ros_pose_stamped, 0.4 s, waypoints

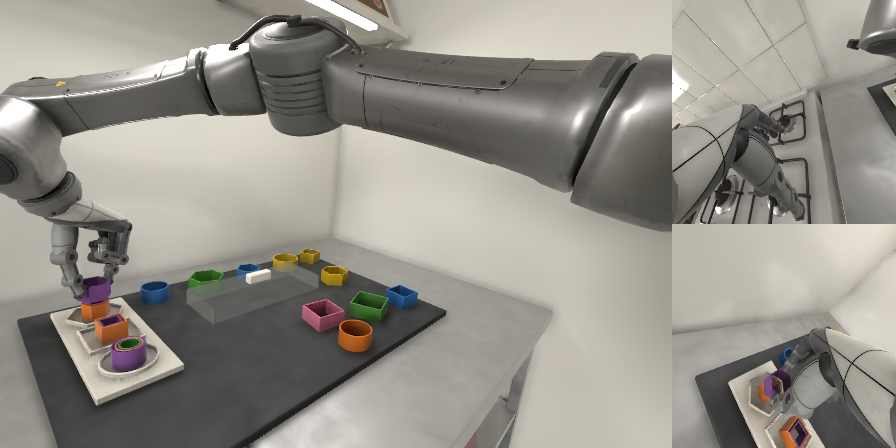R 772 -361 81, 0 0 -100, 8 -100 0, 21, tips 14 25 134, 17 75 135, 7 49 68, -11 46 60. L 674 0 254, 0 0 -100, -100 0 0, 104, tips 9 10 133, 25 -112 135, 7 -113 135, -11 -113 131. Base. Camera 291 8 320, 27 -93 -23, -95 -30 9
right_pose: {position: {x: 0.7718, y: -0.3609, z: 0.0813}, orientation: {x: -0.999, y: -0.040, z: -0.002, w: 0.001}}
right_gripper: {position: 0.0206}
right_thumb: {thumb_x: 0.0144, thumb_y: 0.0252, thumb_z: 0.1341}
right_index: {index_x: 0.0168, index_y: 0.0750, index_z: 0.1351}
right_middle: {middle_x: 0.0069, middle_y: 0.0491, middle_z: 0.0679}
right_ring: {ring_x: -0.0107, ring_y: 0.0464, ring_z: 0.0600}
left_pose: {position: {x: 0.6740, y: 0.0002, z: 0.2544}, orientation: {x: 0.707, y: -0.707, z: -0.001, w: 0.000}}
left_gripper: {position: 0.1037}
left_thumb: {thumb_x: 0.0088, thumb_y: 0.0099, thumb_z: 0.1331}
left_index: {index_x: 0.0249, index_y: -0.1125, index_z: 0.1348}
left_middle: {middle_x: 0.0065, middle_y: -0.1125, middle_z: 0.1353}
left_ring: {ring_x: -0.0113, ring_y: -0.1132, ring_z: 0.1313}
base: {forward: 0.0000, left: 0.0000, turn_left: 0.000}

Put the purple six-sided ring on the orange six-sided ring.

right_pose: {position: {x: 0.7718, y: -0.3609, z: 0.0693}, orientation: {x: -0.999, y: -0.040, z: 0.000, w: -0.002}}
right_gripper: {position: 0.0050}
right_thumb: {thumb_x: 0.0144, thumb_y: 0.0373, thumb_z: 0.1320}
right_index: {index_x: 0.0183, index_y: 0.0636, index_z: 0.1332}
right_middle: {middle_x: 0.0070, middle_y: 0.0492, middle_z: 0.0679}
right_ring: {ring_x: -0.0107, ring_y: 0.0452, ring_z: 0.0611}
left_pose: {position: {x: 0.6738, y: 0.0005, z: 0.2542}, orientation: {x: 0.707, y: -0.707, z: -0.001, w: 0.000}}
base: {forward: 0.0009, left: 0.0001, turn_left: 0.001}
